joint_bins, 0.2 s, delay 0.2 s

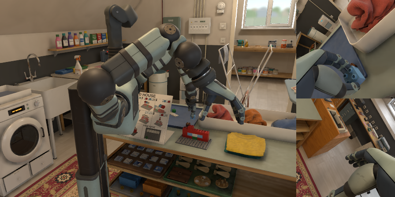R joints 170 59 50 103 84 -19 -53, 435 -357 441, 0 0 -100, 100 0 0, 81, tips 13 -10 103, 18 89 104, 3 90 105, -11 90 102. L joints 133 10 -7 117 36 -1 66, 419 417 130, 0 0 -100, -12 -99 0, 26, tips 13 -19 104, 20 -58 105, 5 -58 105, -8 -35 47. Torso joints 795. Base. Camera 311 -975 701, -12 94 -31, 99 12 -2

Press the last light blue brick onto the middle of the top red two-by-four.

128 128 128 128 128 128 128 255 128 128 128 128 128 128 128 128 128 128 128 128 124 120 137 131 128 136 129 38 128 128 128 128 128 128 128 128 128 128 128 128 128 128 128 128
